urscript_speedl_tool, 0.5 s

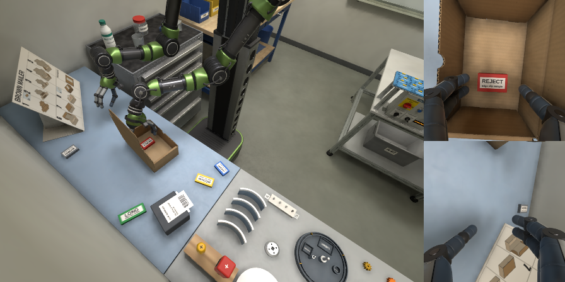R -500 752 727, -23 77 -60, -27 -64 -71, 58, tips 0 -38 146, 12 38 147, -12 37 147. L -277 793 555, 17 97 -17, -70 0 -71, 82, tips 0 50 145, 12 -49 146, -12 -50 147. Base. Camera 1711, 5 82 57, 100 -7 0

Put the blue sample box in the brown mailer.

speedl(in_tool([0.000, 0.000, 0.000, 0.00, 0.00, 0.00]), a=5) # right
rq_move(136) # right
set_thumb([0.000, 0.000, 0.000]) # right
set_index([0.000, 0.000, 0.000]) # right
set_middle([0.000, 0.000, 0.000]) # right
speedl(in_tool([0.060, -0.025, -0.061, 0.07, -0.59, -0.90]), a=5) # left
rq_move(88) # left
set_thumb([0.000, 0.000, 0.000]) # left
set_index([0.000, 0.000, 0.000]) # left
set_middle([0.000, 0.000, 0.000]) # left
set_base([0.000, 0.000, 0.000])
